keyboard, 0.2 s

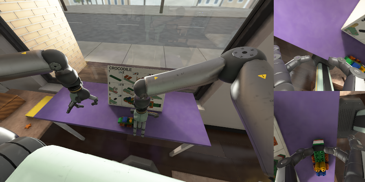R 23 564 252, 0 100 -1, -15 -1 -99, 25, tips 0 -24 129, 23 83 143, 0 19 130, -23 82 143. L -300 478 315, 0 100 -1, 97 0 26, 43, tips 0 31 129, 23 -102 129, 0 -30 131, -23 -102 129. Base. Camera 609, 0 73 68, 100 0 0

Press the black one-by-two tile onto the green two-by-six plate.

R> a1 f4 x15 thumb 0 3 -2 index 0 -2 1 middle 0 -5 -3
